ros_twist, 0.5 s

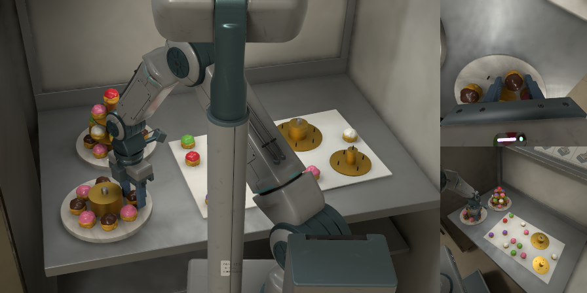R 432 365 32, 0 -1 -100, -71 -71 1, 47. Camera -719 163 1068, 79 0 -61, 0 -100 1

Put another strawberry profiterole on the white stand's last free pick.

twist: {linear: {x: 0.013, y: -0.034, z: 0.061}, angular: {x: 0.00, y: 0.00, z: 0.00}}
gripper: {position: 0.052}
